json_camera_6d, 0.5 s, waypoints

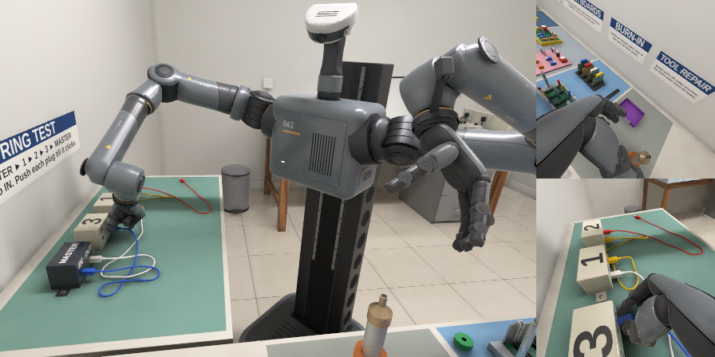R -440 135 892, -65 73 20, 32 2 95, 0, tips 8 41 121, 24 57 126, 6 45 64, -14 43 57. L 222 45 427, -63 73 -26, -77 -58 26, 96, tips 17 13 122, 29 -106 123, 6 -107 125, -18 -107 121. Base. Camera 506, 5 -93 -36
{"right": {"position": [-0.440, 0.135, 0.892], "rotation": [-0.690, -0.680, 0.246, 0.319, 0.019, 0.948], "gripper": 0.000, "thumb": [0.008, 0.041, 0.121], "index": [0.024, 0.057, 0.126], "middle": [0.006, 0.045, 0.064], "ring": [-0.014, 0.043, 0.057]}, "left": {"position": [0.222, 0.045, 0.427], "rotation": [-0.035, -0.364, -0.931, -0.775, -0.579, 0.255], "gripper": 0.096, "thumb": [0.017, 0.013, 0.122], "index": [0.029, -0.106, 0.123], "middle": [0.006, -0.107, 0.125], "ring": [-0.018, -0.107, 0.121]}, "base": [0.000, 0.000, 0.000]}

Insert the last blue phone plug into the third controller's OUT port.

{"right": {"position": [-0.437, 0.136, 0.894], "rotation": [-0.741, -0.671, 0.032, 0.151, -0.119, 0.981], "gripper": 0.000, "thumb": [0.021, 0.071, 0.105], "index": [0.021, 0.018, 0.101], "middle": [0.006, 0.045, 0.064], "ring": [-0.013, 0.043, 0.057]}, "left": {"position": [0.219, 0.046, 0.425], "rotation": [-0.037, -0.363, -0.931, -0.776, -0.577, 0.255], "gripper": 0.096, "thumb": [0.017, 0.013, 0.122], "index": [0.029, -0.106, 0.123], "middle": [0.006, -0.107, 0.125], "ring": [-0.018, -0.107, 0.121]}, "base": [0.000, 0.000, 0.001]}
